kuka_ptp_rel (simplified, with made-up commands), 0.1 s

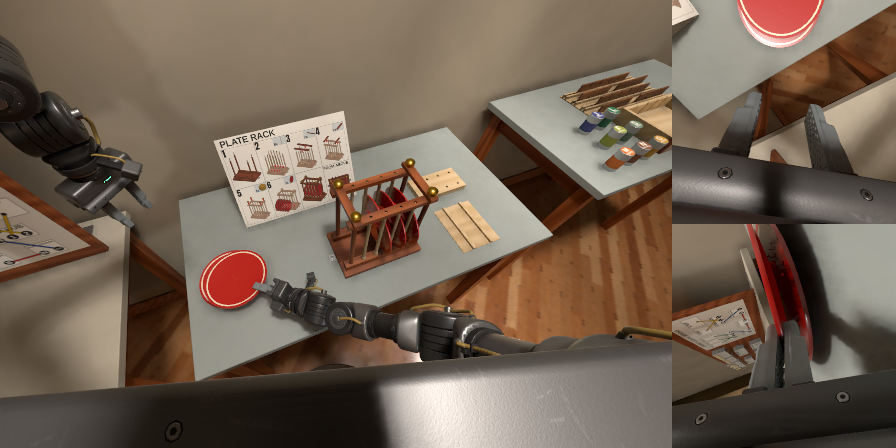R joints 21 -1 -79 60 8 4 -65, 423 198 823, 44 85 -29, -13 -25 -96, 4. L joints 118 50 -127 111 -69 11 -149, 482 381 1132, 0 0 -100, -89 45 -1, 40. Torso joints 895. Base. Head -4 56. Camera 121 -5 1579, 56 -4 -83, -8 -100 0

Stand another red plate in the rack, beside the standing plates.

R: PTP_REL {A1 -0.06, A2 1.64, A3 0.00, A4 3.96, A5 -0.12, A6 -2.33, A7 -0.12}
R: GRIP(0.5)
L: PTP_REL {A1 0.00, A2 -0.02, A3 0.01, A4 0.04, A5 -0.01, A6 -0.01, A7 0.06}
